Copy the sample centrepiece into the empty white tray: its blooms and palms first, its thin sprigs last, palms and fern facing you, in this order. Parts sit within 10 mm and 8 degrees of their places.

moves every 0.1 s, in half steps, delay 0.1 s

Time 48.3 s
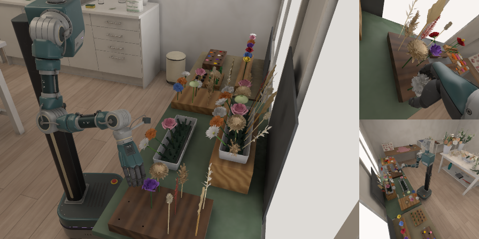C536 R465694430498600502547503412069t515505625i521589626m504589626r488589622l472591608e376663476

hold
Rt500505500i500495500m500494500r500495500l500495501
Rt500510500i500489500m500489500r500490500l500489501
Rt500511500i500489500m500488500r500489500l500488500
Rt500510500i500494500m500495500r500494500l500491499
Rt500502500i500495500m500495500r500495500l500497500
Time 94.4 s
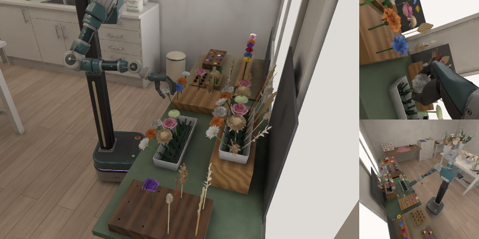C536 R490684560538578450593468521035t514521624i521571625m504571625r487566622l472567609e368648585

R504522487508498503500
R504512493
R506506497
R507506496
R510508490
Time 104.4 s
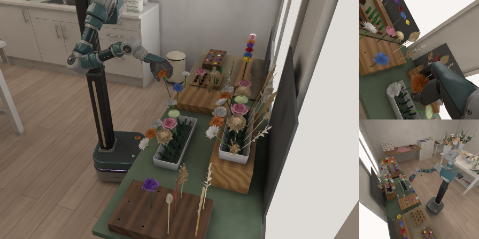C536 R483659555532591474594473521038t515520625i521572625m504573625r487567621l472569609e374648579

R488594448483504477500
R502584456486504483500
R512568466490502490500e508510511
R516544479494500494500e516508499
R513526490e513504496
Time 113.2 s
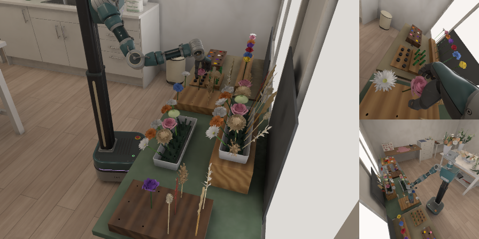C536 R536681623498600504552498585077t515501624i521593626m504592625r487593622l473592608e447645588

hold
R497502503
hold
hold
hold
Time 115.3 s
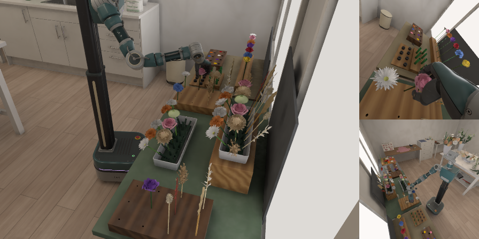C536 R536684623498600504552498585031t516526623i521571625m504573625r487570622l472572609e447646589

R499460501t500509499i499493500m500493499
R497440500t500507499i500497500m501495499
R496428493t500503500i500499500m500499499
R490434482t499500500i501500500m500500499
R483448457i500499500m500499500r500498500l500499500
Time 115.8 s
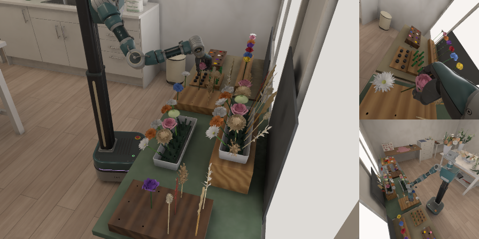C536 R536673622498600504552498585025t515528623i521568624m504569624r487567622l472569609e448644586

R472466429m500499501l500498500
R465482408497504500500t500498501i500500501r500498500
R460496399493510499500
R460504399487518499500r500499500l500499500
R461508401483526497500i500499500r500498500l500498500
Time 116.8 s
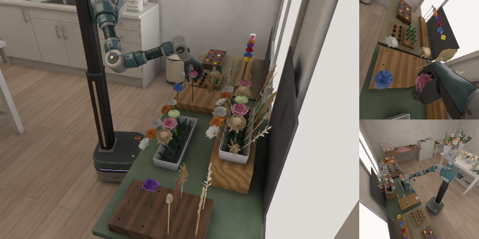C536 R521668579500599487572508568029t514524624i521569626m504568625r487563622l472565609e425638566

R464494404479530496500t501501500
R468496414483526497500
R474502428487518499500
R482510448493510499500t500501500
R489514469
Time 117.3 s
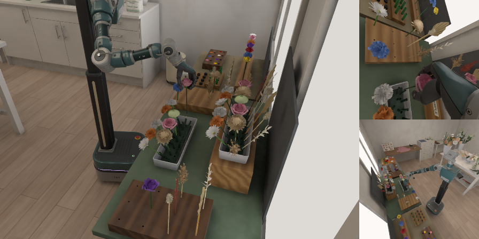C536 R512668554498596471587515546030t515524624i521569626m504568625r487563622l472565609e413634559

R494512486
hold
hold
hold
hold
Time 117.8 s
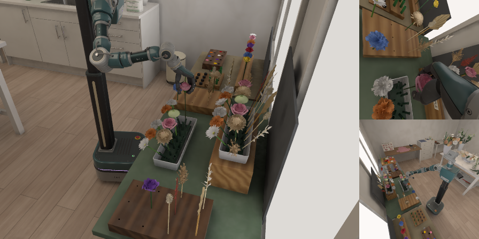C536 R510670547498595470589516543030t515523624i521569626m504568625r487563622l472565609e412633559

R497500500500502506500
R500502497500504511500
R500502494500506514500
R500504494500506514500
R499506496
R499508499
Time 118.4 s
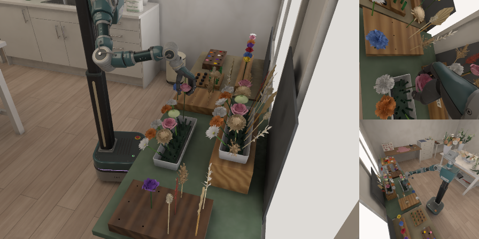C536 R510671546488595470588524540030t515523624i521569626m504568625r487563622l472565609e416632559

R499508499500500500500
R500510497
R503512494
R503518494
R501522493
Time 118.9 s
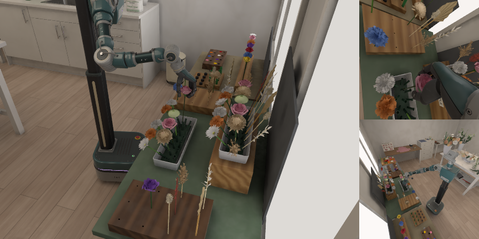C536 R511674545487594470588525540030t515523624i521569626m504568625r487563622l472565609e417632559

R499528493
R496530493
R496530493
R496522496
R496512499
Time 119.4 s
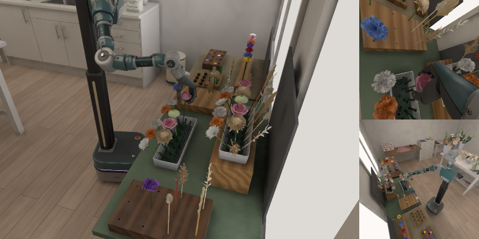C536 R511682542487595470588525540030t515523624i521569626m504568625r487563622l472565609e417634560

hold
hold
hold
Rt500501500
Rt500501500i500499500
Rt500499500i500501500m500501500r500501500l500501500
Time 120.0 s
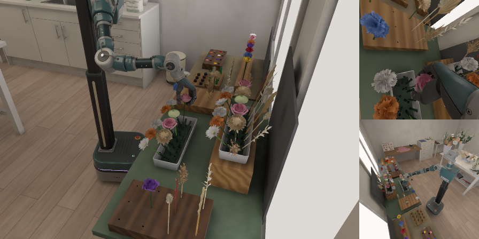C536 R511683542487594470588525540030t515523624i521569626m504568625r487563622l472565609e417635561

Rt500498500i500502500m500502500r500502500l500502500
Rt500497500i500503500m500503500r500503500l500503500
Rt500497500i500503500m500504500r500504500l500504500
Rt500493500i500508500m500509500r500511500l500512500
Rt500488500i500512500m500513500r500517500l500516500
Rt500484500i500516500m500516500r500522500l500518500
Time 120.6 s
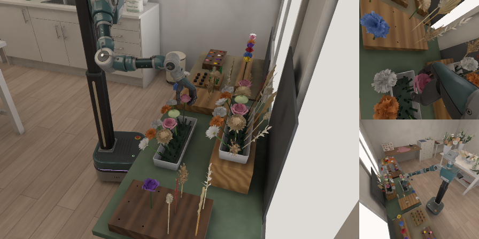C536 R511683542487594470588525540044t515517625i521576626m504576625r487572622l472575610e417635561

Rm500512500r500514500l501512499
Rr500508500
Rt500498500l501503499
R499494504l500503499
R499482507
R503460514
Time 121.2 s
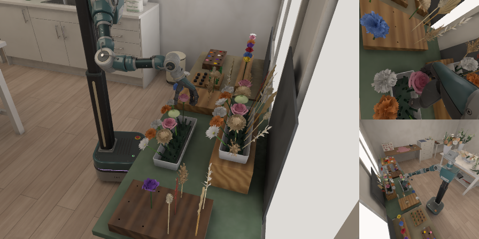C536 R511683542487594470588525540072t515503625i521590626m504590625r487590622l473591609e417635561

R506434523
R508414534e520484492
R510402544e527482493
R510402555503504500500e530484496
R507408569504510499500e528488500
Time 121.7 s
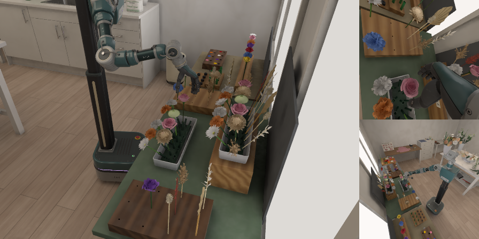C536 R513667548487594470588525540072t515503625i521590626m504590625r487590622l472593608e420631559

R502426585507516496500
R501442598509522494500
R501462606510526493500
R504476612511528492500
R509488615511528492500
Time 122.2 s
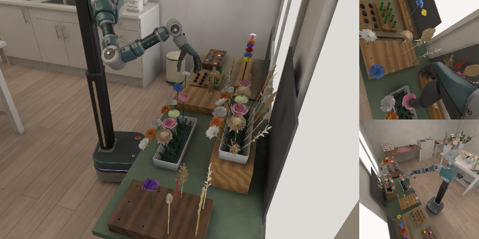C536 R515649569487596477594519527072t515503625i521590626m504590625r487590622l472593608e427632561

R518494612511528492500
R532502606510528493500
R549506598511528492500e562532568
R569510587511528492500
R583516573511528492500
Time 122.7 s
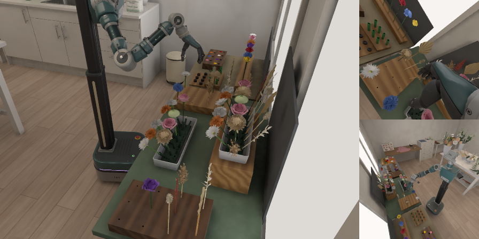C536 R522648597490599489599511505072t515503625i521590626m504590625r487590622l472593608e438640574

R592520558511528492500
R596524549510528490500
R596532540509526492500
R593544534509524492500
R578552527507520493500
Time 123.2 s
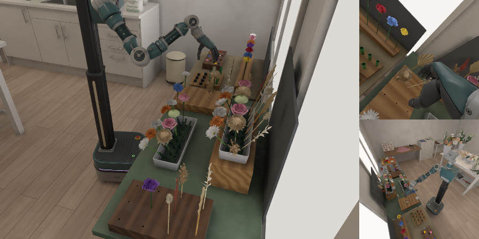C536 R546654612495600499598505481072t515503625i521590626m504590625r487590622l472593608e454642592

R552558519503512494500
R528552509501506496500
R510540504
R501522501
hold
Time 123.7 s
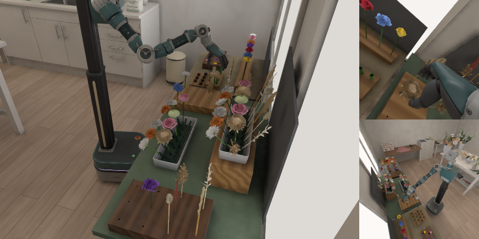C536 R559666617498600503596503472072t515503625i521590626m504590625r487590622l472593608e459643600

R497502500
hold
hold
R496508501t500496500i500504500m500504500r500504500l500503499
R494522500t500495500i500506500m500506500r500506500l500504498
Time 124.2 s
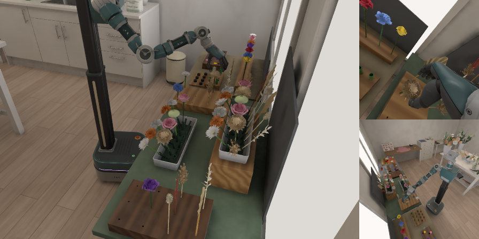C536 R559668616498600503596502472072t515503625i521590626m504590625r487591622l472593608e458643600

R494546500
R496562501m500502500
R496568501
R497562503
R497544503
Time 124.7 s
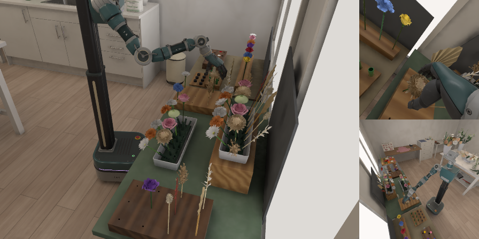C536 R558681616498600503596503472083t515498625i521596626m504596625r487596622l473593608e455646601

R496528504
R497510503
hold
hold
Rt500502500i500499500m500497500r500498500l499496501
Rt500507500i500493500m500492500r500493500l499491502
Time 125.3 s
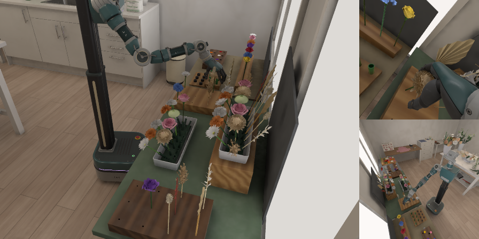C536 R558686616498600503596502472083t515498625i521596626m504596625r487596622l473593608e454648602

Rt500511500i500490500m500488500r500489500l499488501
Rt500510500i500490500m500488500r500489500
Rt500510500i500490500m500489500r500489500l500497498
Rt500508500i500491500m500495500r500495500
Rt500502500i500496500m500497500r500495500
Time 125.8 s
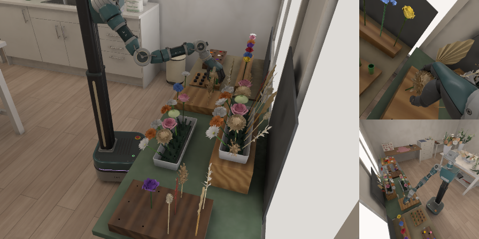C536 R558686616498600503596502472054t515511625i521582626m504579625r487581622l472579609e454648602

Rt501504500r500496500l500499500
Rt501512498i499495499m500497499
Rt501519497i499491499m500496499
Rt501516498
R499486501t501516497i500486498m500494499r500496500l500496500
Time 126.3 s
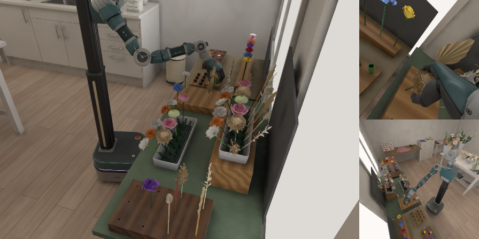C536 R557686616498600503596503472045t515518624i521581625m504575625r487576622l472579609e454648602

R499472501t500512499i500488499r500494500l500494500
R500444500t500507499i500490499m500497500
R497422500t500502501i500494500m500501501
R497400500499500496500t501500500i500495500
R494392497497500491500t501499500i499497500e517476480
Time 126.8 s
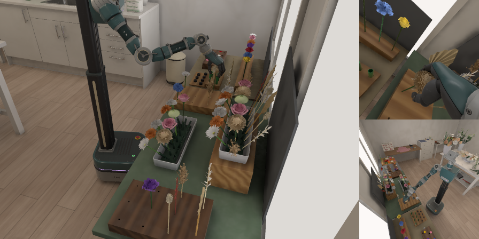C536 R558674616499600503596502472040t514519624i522578625m504571625r487571622l472573609e455646601

R492386494492500483500t501499500m500502500e510480473
R486386489487500476500t500499500i500499500
R482390484486500472500
R476392476486500469500t500499500
R468402462486500469500
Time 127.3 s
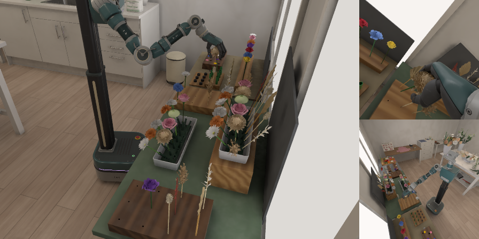C536 R556646612517598495594482472044t515516624i521577625m504573625r487571622l472573609e456642595

R458414449486498469500
R449436432487498473500
R441456420490500479500i499500500
R437474413496500487500
R437484411497500494500
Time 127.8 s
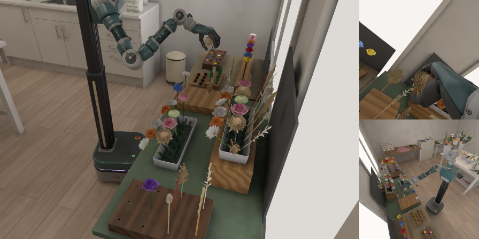C536 R546629595540591485587458476045t515515624i521578625m504574625r487571622l472573609e444643581

R440486411e421480432
R440486411
R438488412
R438498412
R438510412499500501500
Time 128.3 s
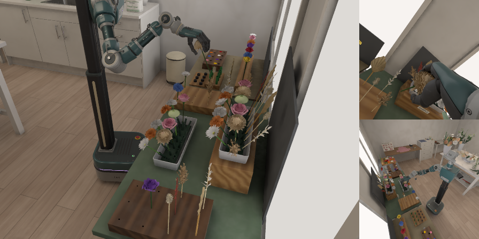C536 R530626571541590485587457476046t515515624i521578625m504574625r487571622l472573609e424638566

R441522412497500506500i501499500
R447538415499502513500
R452548421498504518500
R457560425498506524500
R458568429500504528500
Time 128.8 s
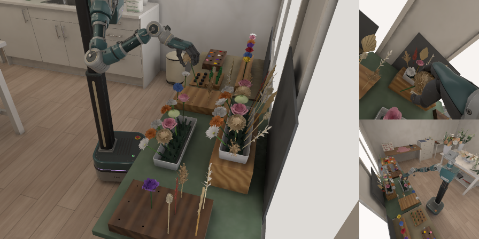C536 R516635549532593484590465475046t515515624i522578625m504574625r487571622l472573609e405635560

R462578433501504530500
R466582438501504530500t500500501
R475588446501504527500
R480588455498502521500
R486580466497500514500
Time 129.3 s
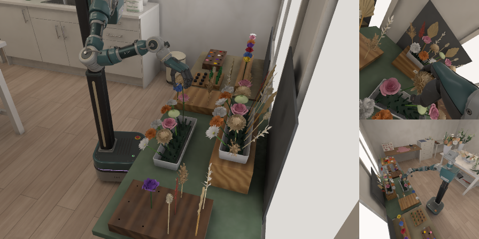C536 R507657532508599485595488471047t515514625i522578625m504574625r487571622l472573609e401631557

R489566477497500508500
R494546489
R497528497
R500512500
hold
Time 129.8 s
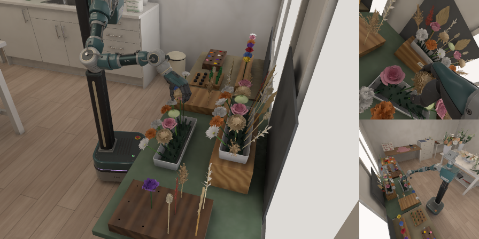C536 R505670528502599484596493472047t515514625i522578625m504574625r487571622l472573609e400633558

hold
R497496503
hold
R494500503496500499500
R489506503490500496500
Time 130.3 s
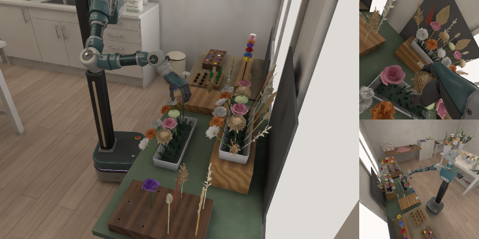C536 R505670528503599483596493472047t515514625i522578625m504574625r487571622l472573609e400634559

R487512504490500496500
R490510501
R497508500
R500508497
R501512496
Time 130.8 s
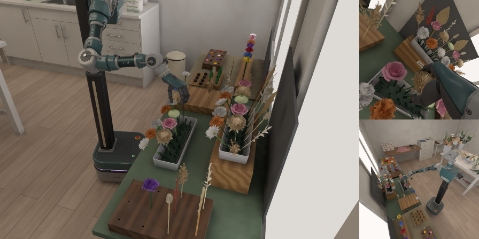C536 R503673527504597478595489472047t515514625i522578625m504574625r487571622l472573609e397635560

R503514492
R503520492
R501528493
R497532497
R497532500
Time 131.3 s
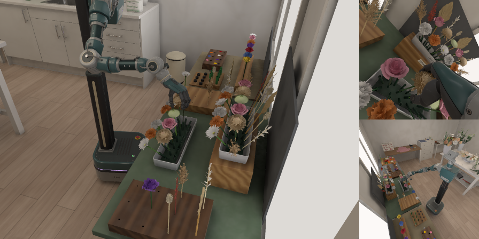C536 R504679525504598478596490472047t515513625i522578625m504574625r487571622l472573609e399636561

R496526501
R497516503499500499500
R499508501
hold
hold
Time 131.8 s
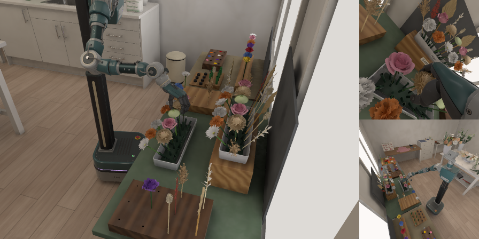C536 R504684525505597478596489472047t515513625i522578625m504574625r487571622l472573609e399639563

R497496503
hold
hold
hold
hold
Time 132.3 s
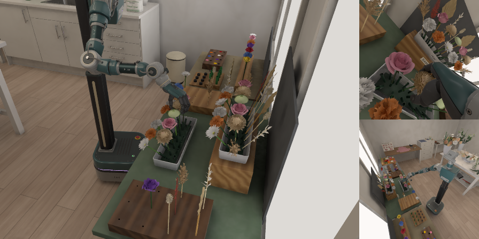C536 R504684525505597478595489472047t515513625i522578625m504574625r487571622l472573609e399639563

hold
hold
hold
hold
hold
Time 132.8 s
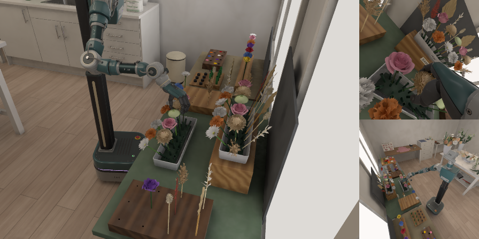C536 R504684525505597478595489472047t515513625i522578625m504574625r487571622l472573609e399639563

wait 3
Rt500501500i500499500
Rt500499500i500501500m500501500r500501500l500501500
Rt500498500i500502500m500502500r500502500l500502500
Rt500497500i500503500m500503500r500503500l500503500
Rt500497500i500503500m500503500r500503500l500503500
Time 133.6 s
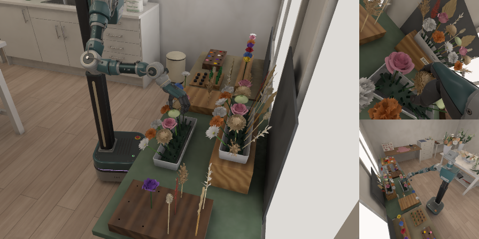C536 R504684525505597478595489472050t515512625i522580625m504575625r487572622l472574609e399639563

Rt500494500i500507500m500510500r500510500l500510500
Rt500490499i500512500m500515500r500518500l500518498
Rt500490499i499511500m500514500r500518499l500517498
Rt500494499i499506500
Rt500498500
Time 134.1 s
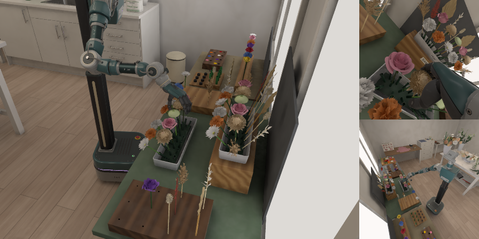C536 R504684525505597478595489472076t515501624i521593625m504591625r487591622l472594607e399639563

Rr500501500
R497494503
R497484506
R496464510
R494438517
R493422524
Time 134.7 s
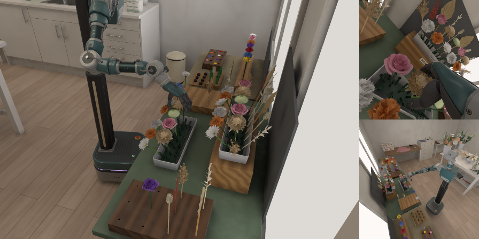C536 R504681525505597478595489472078t514500624i521593625m504593625r487594621l472595607e398638562

R493418532
R495430547501498501500
R500448571503494503500
R504472592506490503500
R506494609507484504500
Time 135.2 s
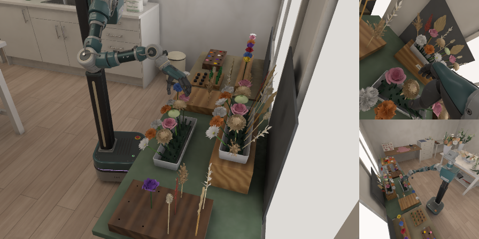C536 R503663535505598479596490473078t514500624i521593625m504593625r487594621l472595607e397634559

R508510613510480504500
R509518615510480504500
R509522612510480504500
R509524612510480504500
R509528612510480504500
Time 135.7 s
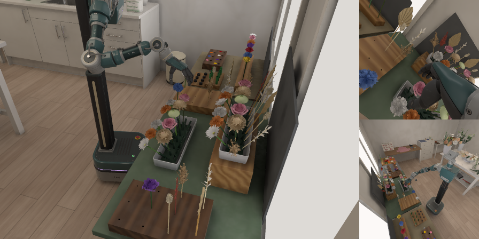C536 R506665563504599486599494488078t514500624i521593625m504593625r487594621l472595607e401637561

R509528612510480504500
R509524612510480504500
R509522612510480504500
R509520612510480504500
R509516612510480504500
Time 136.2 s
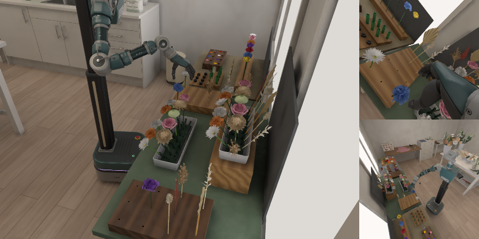C536 R510672591502600495600498506078t514500624i521593625m504593625r487594621l472595607e408644567

R509512612508480503500
R509512612507482504500
R508512605506486503500
R508510588504492501500
R505510568504496501500
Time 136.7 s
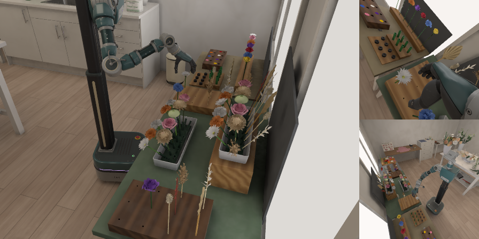C536 R513675619499600502598501522078t514500624i521593625m504593625r487594621l472595607e419651577

R501512544503498500500
R500510525
hold
R499500504
hold
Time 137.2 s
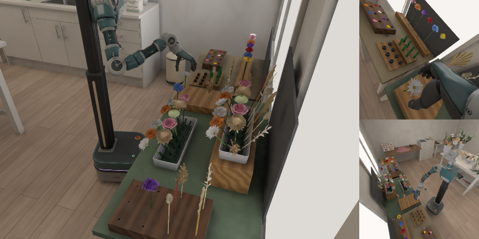C536 R514678630498600503597501524078t514500624i521593625m504593625r487594621l472595607e422654583

hold
R500510503
R501522501
R500540503
R499548501
R497544503
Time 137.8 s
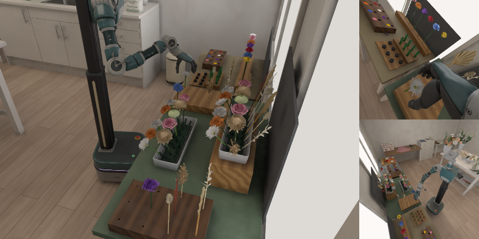C536 R514682630498600503597501524078t514500624i521593625m504593625r487594621l472595607e421655584

R499528501
R499512501
hold
hold
hold
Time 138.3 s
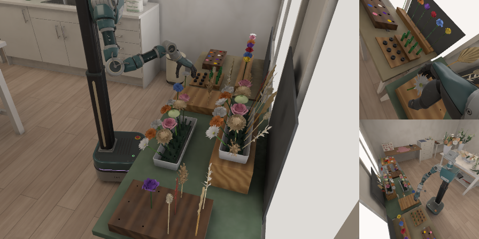C536 R514689630498600503597501524078t514500624i521593625m504593625r487594621l472595607e419656585

Rt501506500i500494500m500494500r500494500l500498501
Rt501512500i500489500m500488500r500488500l500493502
Rt500512500i500488500m500488500r500488500l500491502
Rt500512500i500488500m500488500r500488500l500489501
Rt500511500i500490500m500494500r500495500l500488500
Rt500504500i500498500m500499500r500495500l500492500
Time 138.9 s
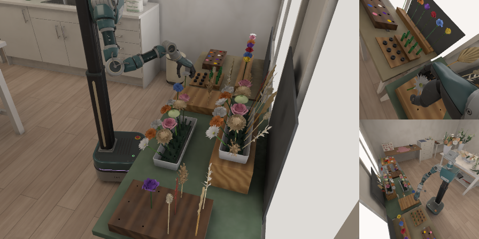C536 R514689630498600503597501524048t515515624i521578625m504578625r487578622l472583609e419656585

Rt500498500i500499500m500499500r500498500l500499500
Rt500501500i500498500r500494500l500497500
Rt501509499i500493499m500497500r500497500l500498500
Rt501518496i500490498m500496499
R497494503t501519496i500489498m500496499r500498500l500496500
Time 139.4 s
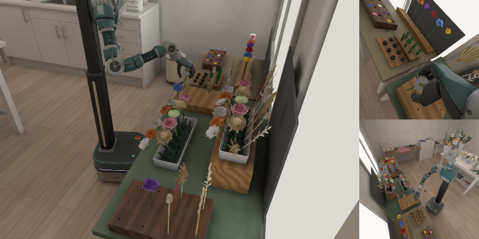C536 R514689630498600503597501524039t515520624i521574625m504575625r487573622l472576609e419656585

R497482503i500488498m500495499r500496500
R499460501i499488498r500496500l500495500
R500434500t502511498r500497500
R497412494t502508499i499491499
R493398484499500499500t501504500i500494500m500501501
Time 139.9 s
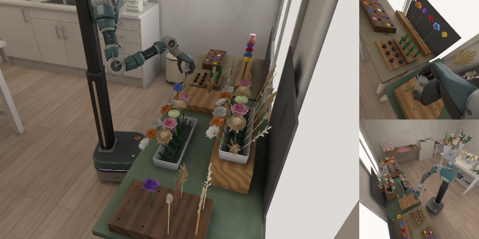C536 R514682629499600503597501524029t515526623i521571625m504569624r487569621l472571609e421655584

R485398467497500494500t501501500i500496500m500502501
R478406449494500491500t500499501i500497500m500502501e496472459
R472420432493500487500t500498501i500498500m500502501
R466432421492502486500t500498501i500499500
R464446412490502484500m500502500
